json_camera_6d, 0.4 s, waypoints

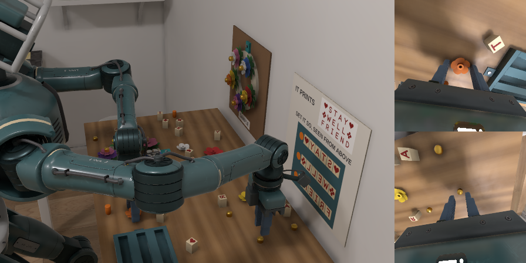R 156 226 1058, -2 88 48, 27 47 -84, 25. L -169 208 1158, -2 88 47, 34 45 -83, 50. Base. Camera 753, 1 -88 -48
{"right": {"position": [0.156, 0.226, 1.058], "rotation": [0.964, -0.112, 0.242, 0.266, 0.466, -0.844], "gripper": 0.025}, "left": {"position": [-0.169, 0.208, 1.158], "rotation": [0.941, -0.148, 0.306, 0.339, 0.452, -0.825], "gripper": 0.050}, "base": [0.000, 0.000, 0.000]}

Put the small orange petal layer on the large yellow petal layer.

{"right": {"position": [0.156, 0.226, 1.058], "rotation": [0.964, -0.112, 0.242, 0.266, 0.466, -0.844], "gripper": 0.025}, "left": {"position": [-0.169, 0.206, 1.157], "rotation": [0.938, -0.151, 0.312, 0.346, 0.454, -0.821], "gripper": 0.038}, "base": [0.000, 0.000, 0.000]}
